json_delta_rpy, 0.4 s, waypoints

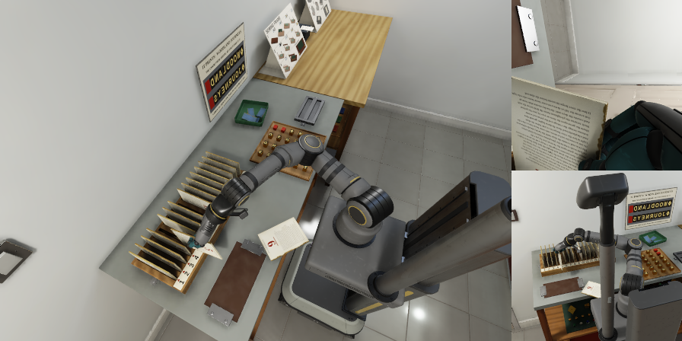R 510 298 174, 61 10 -78, -11 99 4, 0, tips 12 33 104, 18 47 104, 4 46 105. Base. Camera 204 451 887, 28 -52 -81, -90 -43 -4

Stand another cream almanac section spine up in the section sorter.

{"arm": {"position": {"x": 105.6, "y": 1.8, "z": -7.4}, "rotation": {"roll": 0.1, "pitch": -0.4, "yaw": -0.1}, "thumb": {"thumb_x": 0.4, "thumb_y": 11.8, "thumb_z": -4.7}, "index": {"index_x": 0.1, "index_y": -6.0, "index_z": -2.3}, "middle": {"middle_x": -0.4, "middle_y": -3.5, "middle_z": -1.7}}, "base": {"forward": 0.0, "left": 0.1, "turn_left": 0.0}}
